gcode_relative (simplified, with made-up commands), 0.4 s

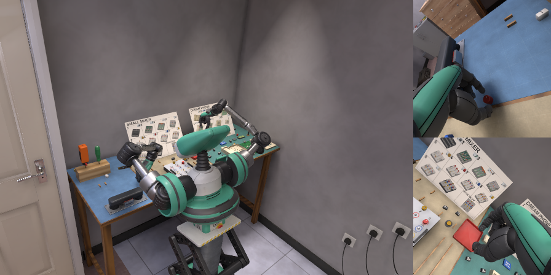R 470 -334 291, 3 1 -100, 98 17 3, 13, tips 15 28 124, 15 67 126, 6 44 74, -10 41 66, -21 39 59. L 501 109 24, 0 0 -100, 26 -97 0, 15, tips 15 -26 124, 15 -68 126, 6 -43 74, -10 -40 66, -21 -39 60. Base. Camera -785 764 1065, 66 -60 -45, -63 -77 8

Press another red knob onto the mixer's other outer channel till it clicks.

T1 G91 G1 X0.0 Y0.0 Z0.0 A0.0 B0.0 C0.0 S12.3
T2 G91 G1 X0.5 Y-0.1 Z-3.8 A0.0 B0.0 C0.0 S14.7
